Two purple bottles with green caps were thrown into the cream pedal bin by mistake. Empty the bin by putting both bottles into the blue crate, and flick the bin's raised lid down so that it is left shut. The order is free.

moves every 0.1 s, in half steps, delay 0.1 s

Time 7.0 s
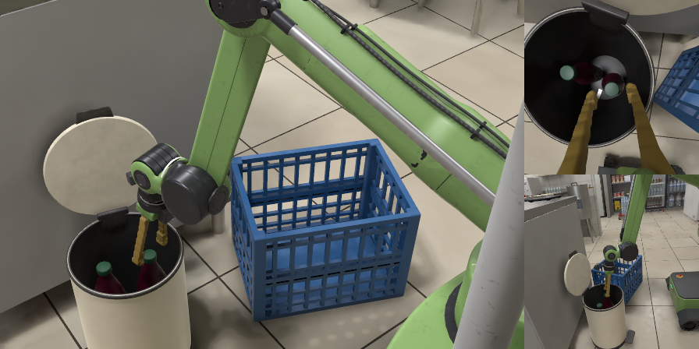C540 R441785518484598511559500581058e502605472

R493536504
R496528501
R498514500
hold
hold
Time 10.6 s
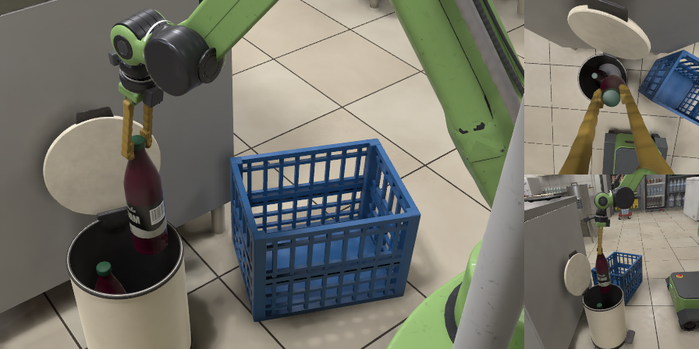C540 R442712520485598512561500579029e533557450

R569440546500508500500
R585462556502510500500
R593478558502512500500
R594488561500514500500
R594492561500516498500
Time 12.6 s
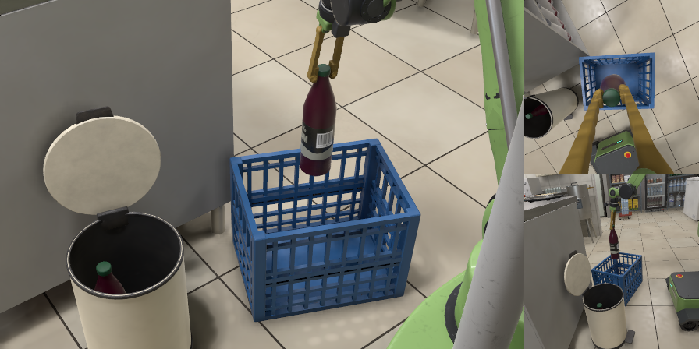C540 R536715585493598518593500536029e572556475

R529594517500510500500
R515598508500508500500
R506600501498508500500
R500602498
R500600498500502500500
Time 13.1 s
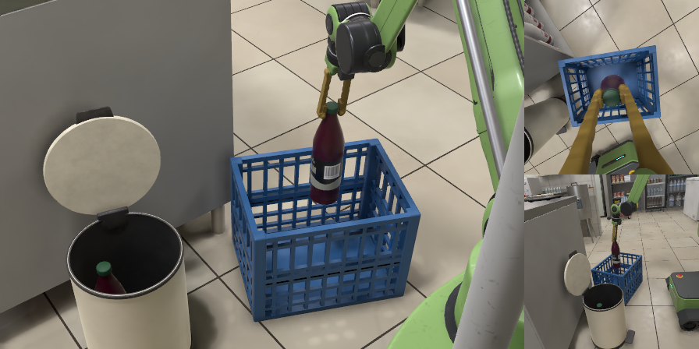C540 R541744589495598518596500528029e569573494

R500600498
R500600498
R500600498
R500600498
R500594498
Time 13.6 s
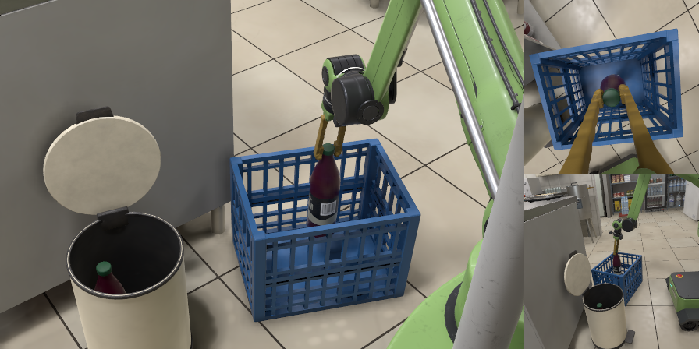C540 R541774589495598519596500527029e565596509

R500586498
R500566498
R500544498
R500524498
R502514499
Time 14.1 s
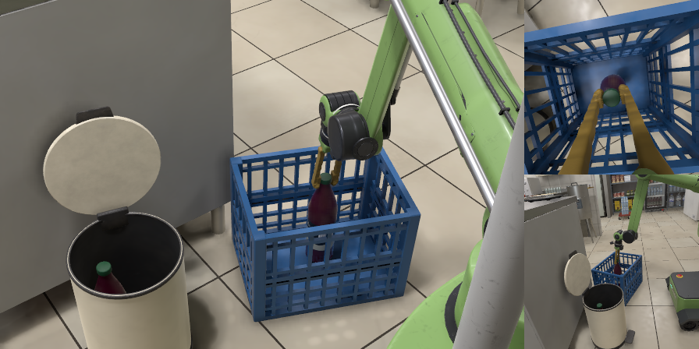C540 R541796588495598518596500527029e562616518

R502502499
hold
R500498500
hold
R500502500500500500529
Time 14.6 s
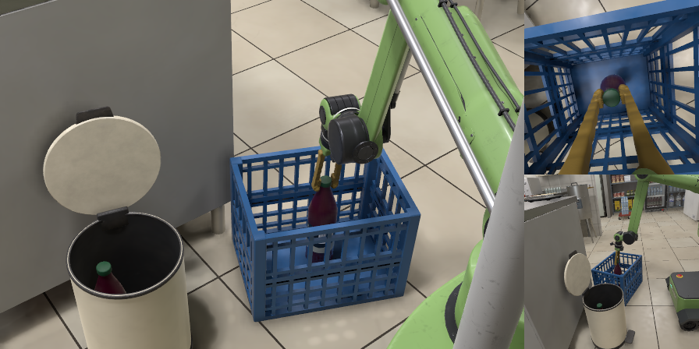C540 R542797588495598518596500527029e562618519

R500500498
R500496498
hold
hold
hold
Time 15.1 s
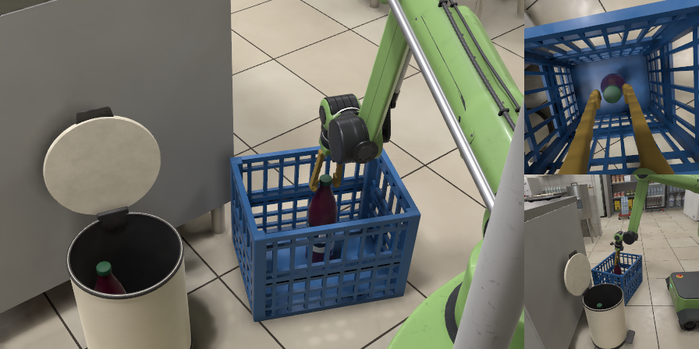C540 R542797588495598518596500527047e562618519

hold
hold
hold
hold
hold
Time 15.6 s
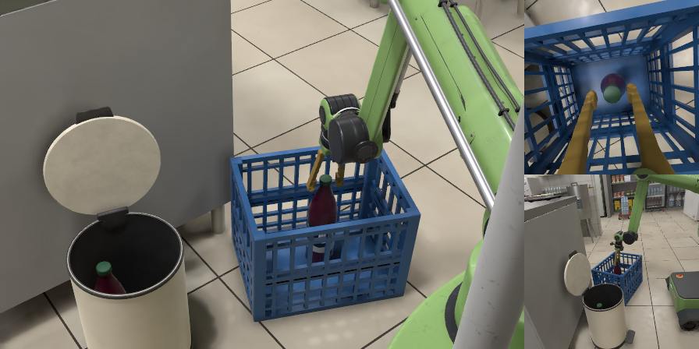C540 R542797588495598518596500527058e562618519

R502498499
hold
hold
hold
R501480496
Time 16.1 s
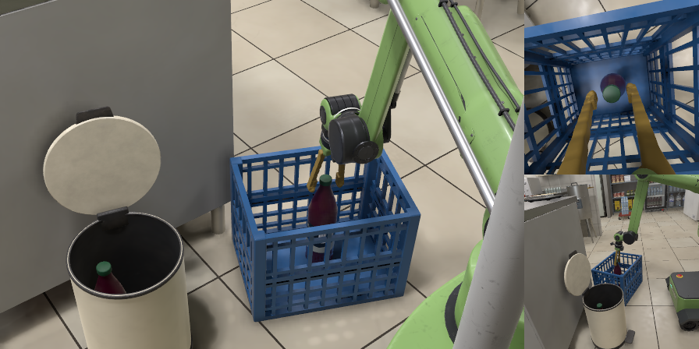C540 R542797588495598518596500527058e563618519

R502460492
R503434486
R500416482
R492404473
R480404466500498500500
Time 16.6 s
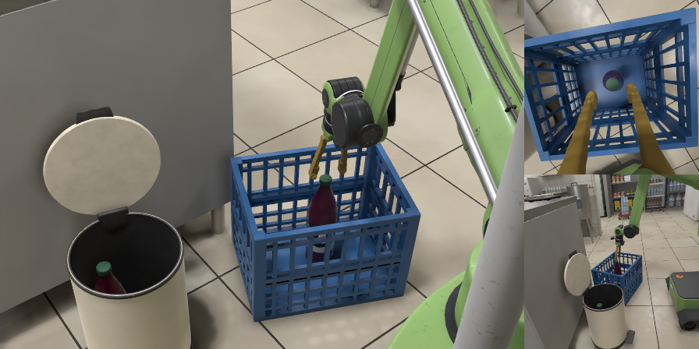C540 R542781585495598518596500527058e564605514

R464410456502494500500
R447424450502490500500
R432442444501486502500
R422458439503484503500
R417474438503482503500
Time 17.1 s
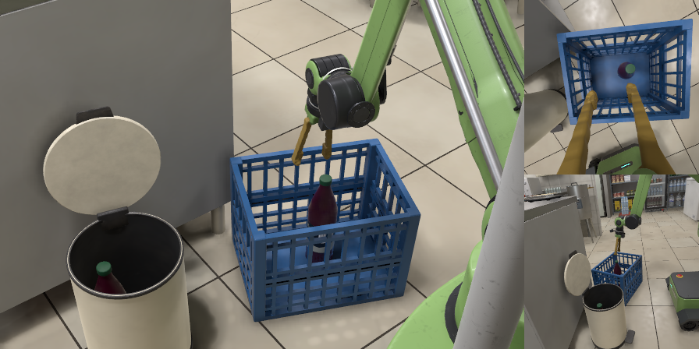C540 R528761571493598519594500535058e559585500

R412486439503480503500
R410492440503478505500
R410496440503476505500
R410498440503474505500
R410498440503474505500
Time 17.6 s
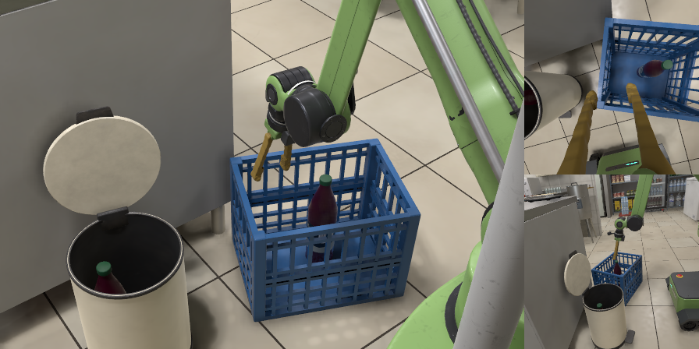C540 R504759555486597521584500554058e545580491

R410498440503474505500
R408498440503474505500
R408496440503476505500
R410496440503476505500
R409498442503476505500
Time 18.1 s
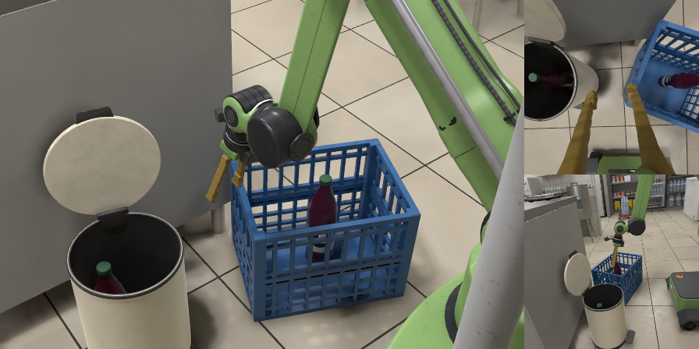C540 R479758538479596520569500572058e532580482

R408498440503478505500
R410498440503482505500
R410496440503484505500
R410498440501486502500
R410498440501488502500
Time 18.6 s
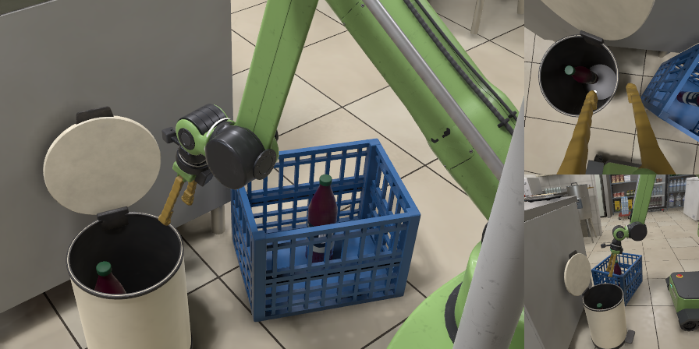C540 R454758521473594519555500583058e519582471

R409502442
R411508445500496502500
R417518453
R425524461
R448526477
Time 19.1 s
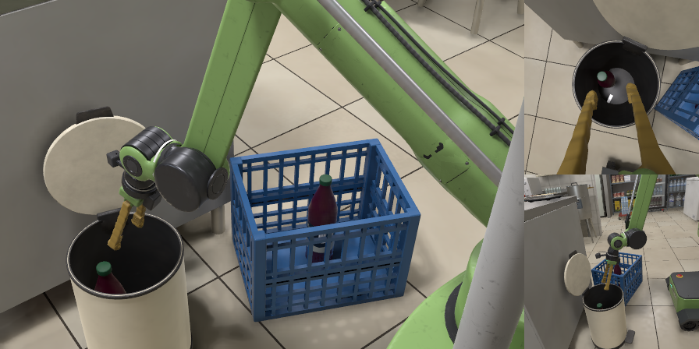C540 R430761507472594518551499586058e507586460

R471524491
R490514500
R496506499
hold
hold
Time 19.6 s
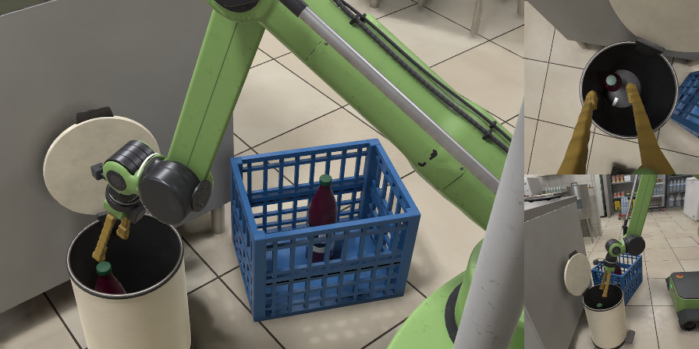C540 R424766505471594518551500586058e501592459

hold
R497512503
R490528506
R484546508
R481558510
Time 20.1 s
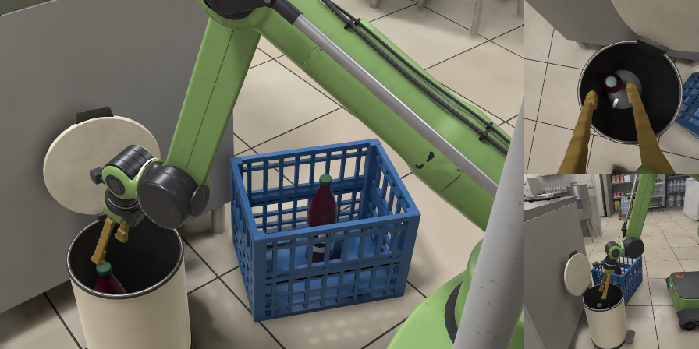C540 R423771506471594517551500586058e500595460

R479568511
R479566511
R481556510
R485544509500500500490
R488534505
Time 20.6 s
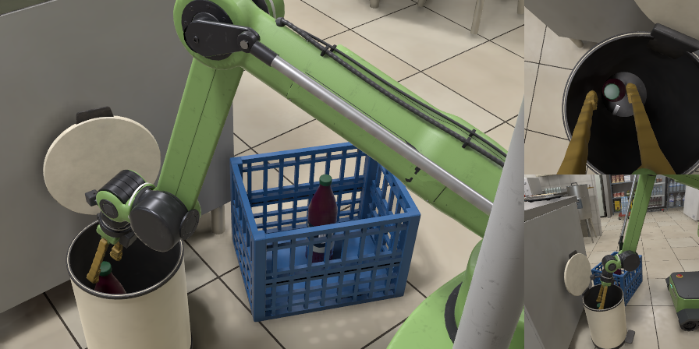C540 R417788509471594517551500586058e493612463

R491526504
R495514503
hold
hold
R500498498500500500460
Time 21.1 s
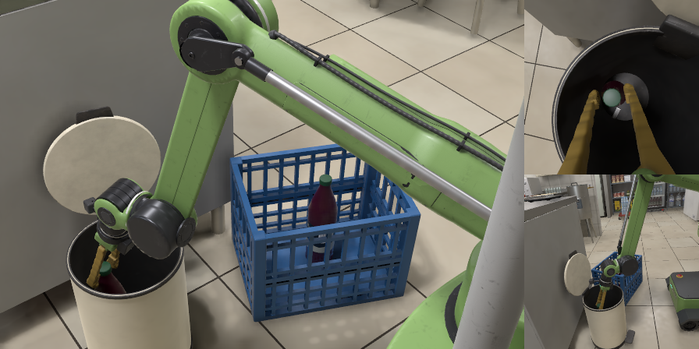C540 R416793510471594517551500586048e491618465

R500498498500500500460
R500498500500500500460
R500496500500500500464
hold
hold
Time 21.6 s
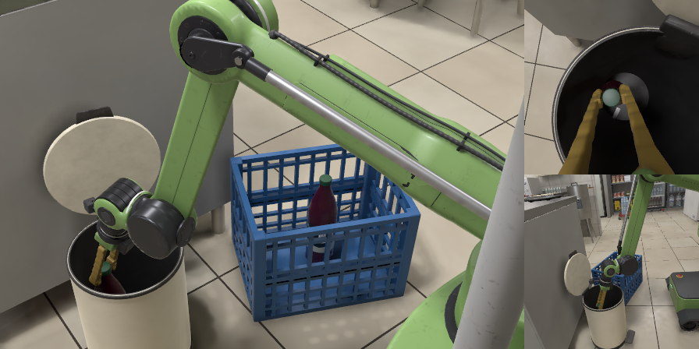C540 R416793509471594517551500586032e491618465

hold
hold
R500480500
R500462500
R502434499
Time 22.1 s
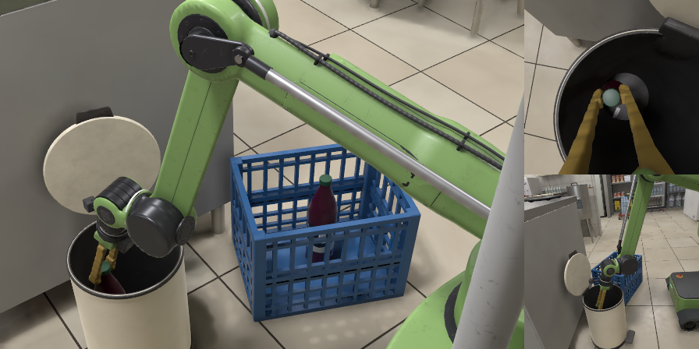C540 R416791510471594517551500586030e491618465

R502414499
R502390499501500502500
R502382499
R502378499
R500384498
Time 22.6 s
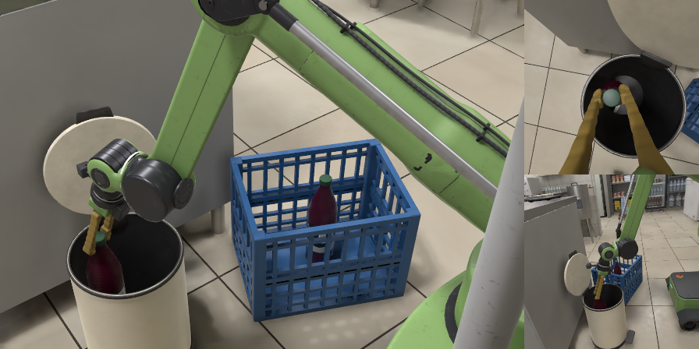C540 R416766509471594517551500586030e499598460

R500384500
R500382500
R500384498
R502384499
R504384501
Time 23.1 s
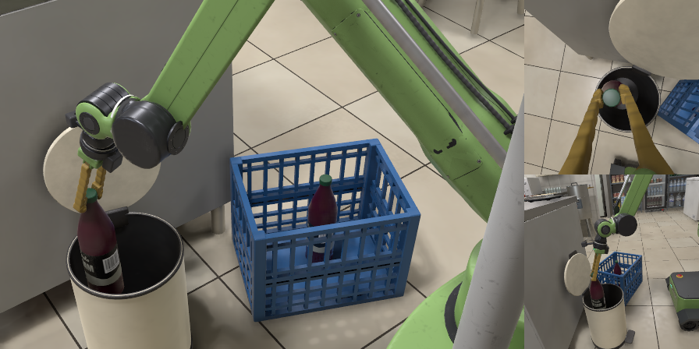C540 R416736509471594517551500586030e511575452

R507386504
R522392510502504500500
R541402518502506500500
R563420530500506500500
R577438538500508502500
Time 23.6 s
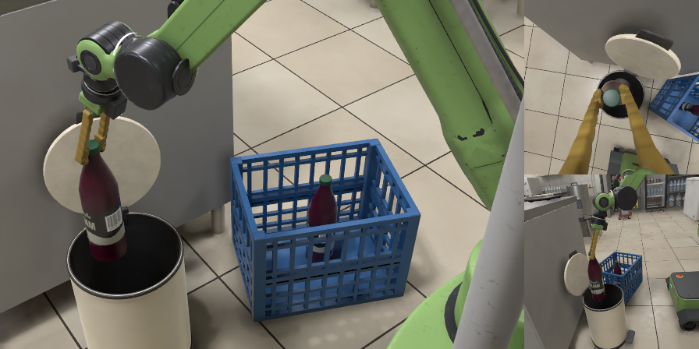C540 R422709513472594518554500584030e528558445

R590456545502510500500
R596470546502512500500
R599482549500512500500
R599488549500514500500
R599492551502516499500
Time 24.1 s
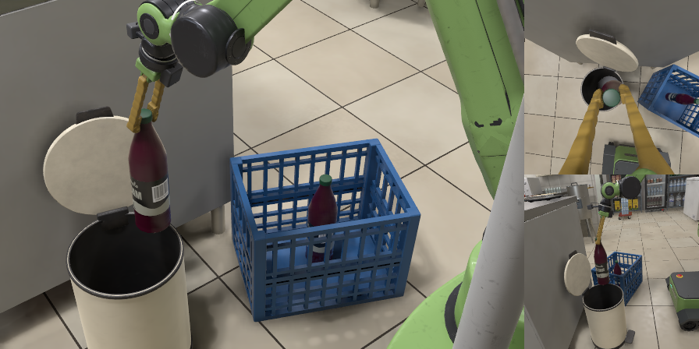C540 R447702526473594520562501579030e544549445

R597492551500516498500
R595492557500516498500
R592492560500516498500
R586494567502516500500
R583494572502516500500
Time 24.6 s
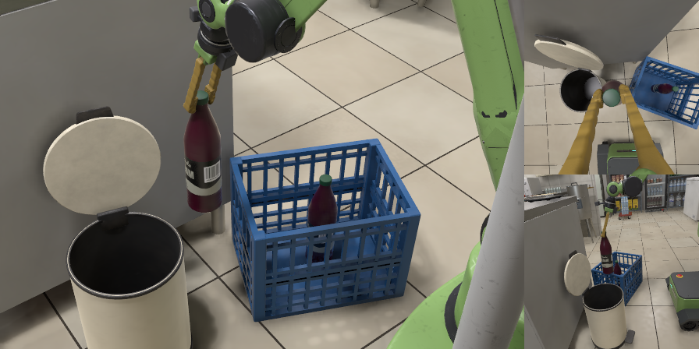C540 R472702542477594524572500569030e554547449

R577494579500516498500
R575496580500516498500
R570504581500516500500
R568514581502516500500
R565530578500516500500
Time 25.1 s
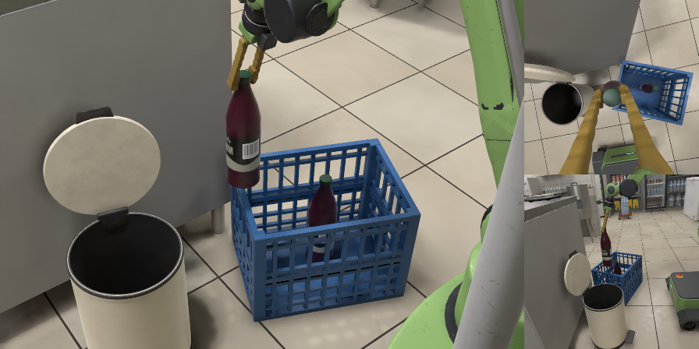C540 R493704565480594528582500558030e559549458

R561544571500514500500
R552560563500514500500
R545572552500512498500
R535584542500510498500
R526592529500510500500
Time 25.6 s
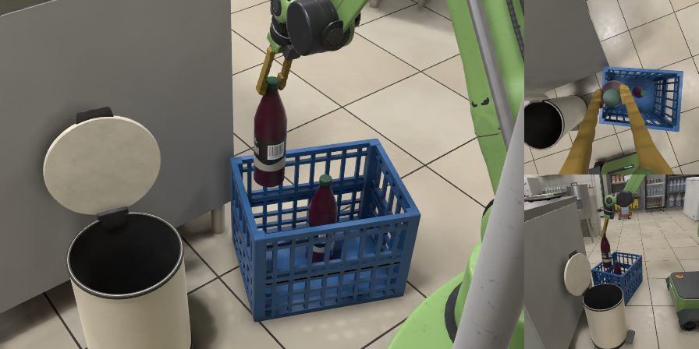C540 R507722583484594530588500547030e559560476

R520596519500508500500
R514598512498506500500
R507598504498504500500
R502598500
R502598499
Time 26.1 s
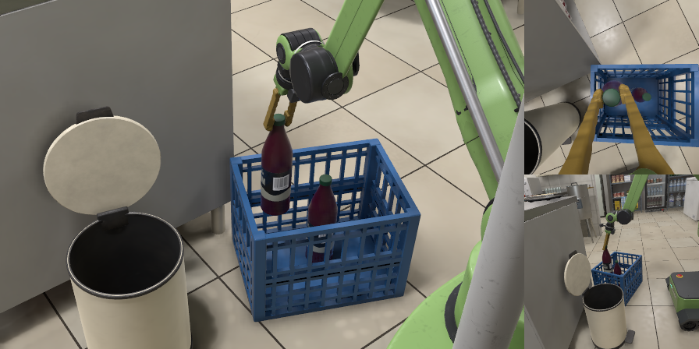C540 R511751587486594532591500542030e554579494

R500598498
R500598498
R500598498
R501594496
R501586496
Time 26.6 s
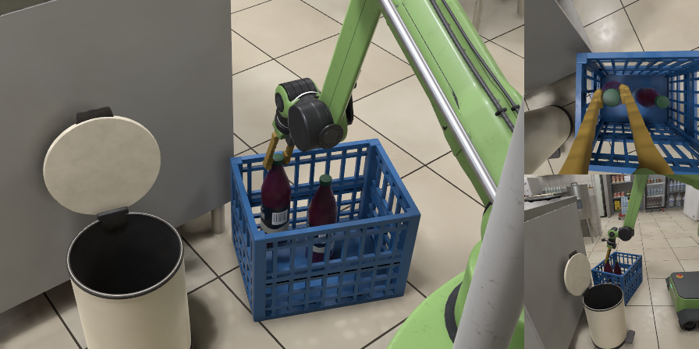C540 R511781588486594532591500542030e548603507

R500564498
R502542499
R502524499
R500514498
R500502498
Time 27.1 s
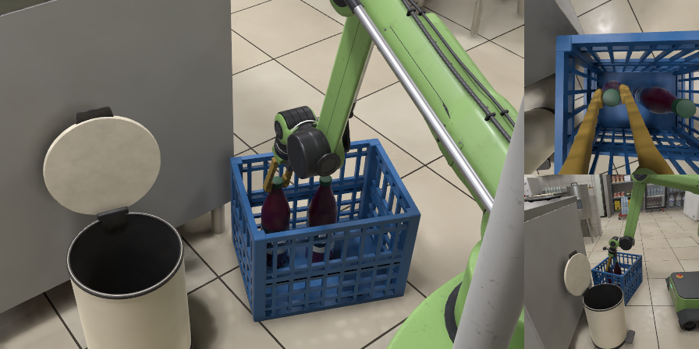C540 R511797588486594531591500542030e545620513

R500500498
hold
hold
R500502498500502500528
R500500498
R500498498
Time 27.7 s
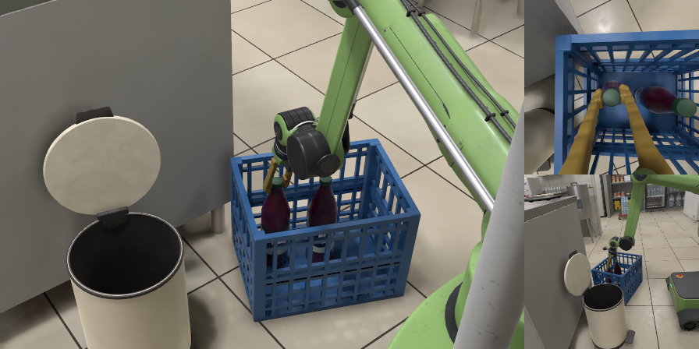C540 R511797587486594532591500541030e545620513

hold
hold
hold
hold
hold
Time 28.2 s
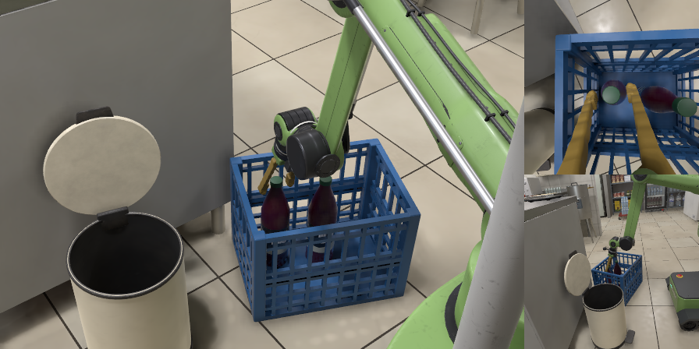C540 R511797587486594531591500541058e545620513

R503480495
R505460487
R510434478
R511416472
R512404468
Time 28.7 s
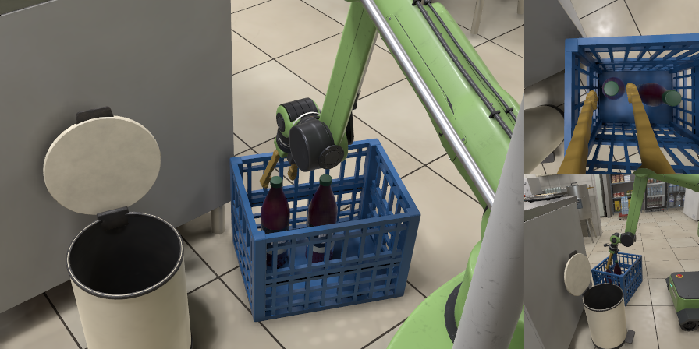C540 R512787584486594531591500541058e546612511

R509400465500498500500
R499396463
R487398462502498500460
R472400462503498503460
R460404463503496503460
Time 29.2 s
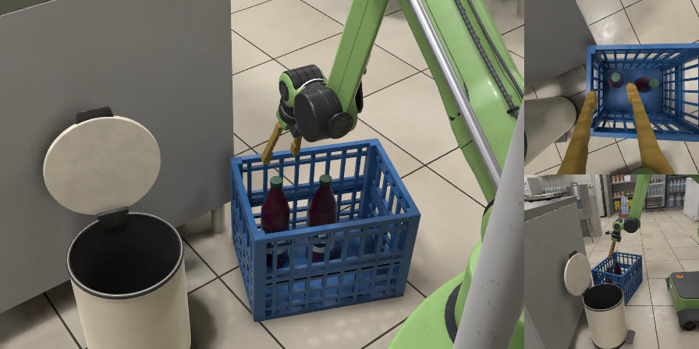C540 R511759574486594532591500542058e549587498

R448412462
R441416463504496501460
R433420463503496503460
R427424463503496503464
R422430464503496503500
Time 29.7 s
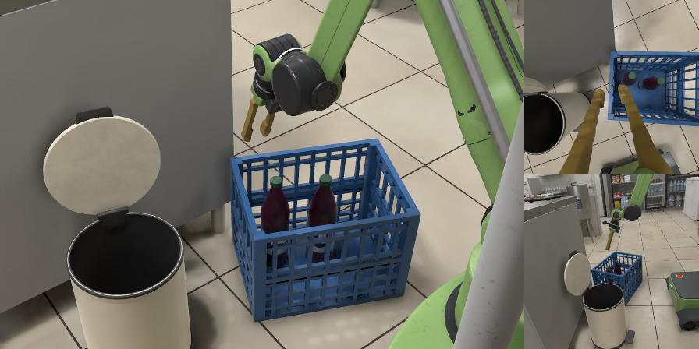C540 R496736564484593533589500545023e548568480

R420434466505494503500
R418436467505494503500
R415438469503496503500
R413438470503496503500
R412440472503496505500
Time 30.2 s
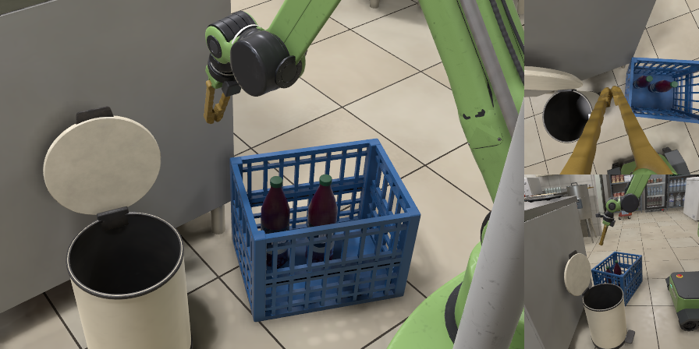C540 R473719554481592536587499549000e544558464

R410444473503496505500
R407448477503496503500
R404450480503496503500
R401454486
R399464493501498502500
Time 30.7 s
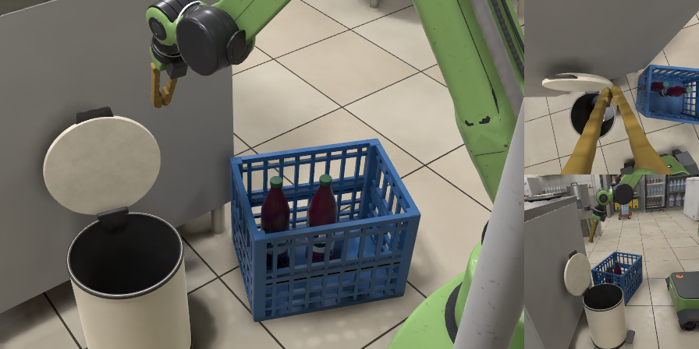C540 R447705548479590537586499551000e540555453

R397472499
R403482509
R414492516
R436498515
R458500510
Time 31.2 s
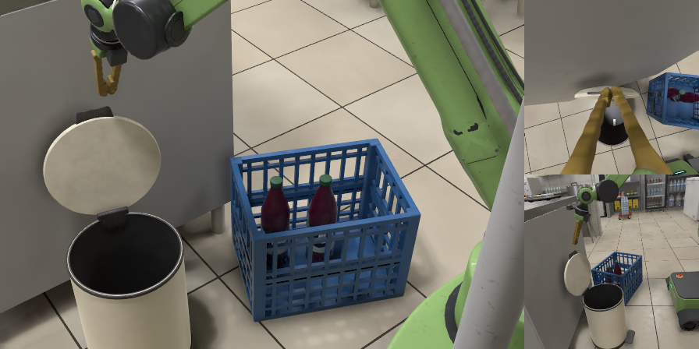C540 R422700549478590537586499552000e530561453

R478500505
R491500502
hold
hold
hold
R498506508
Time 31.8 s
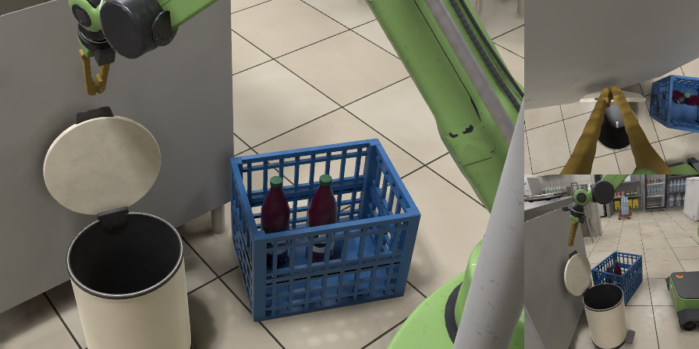C540 R417700551478590537586500552000e526564455

R496518516
R496528517
R497530514
R498534510
R501532504
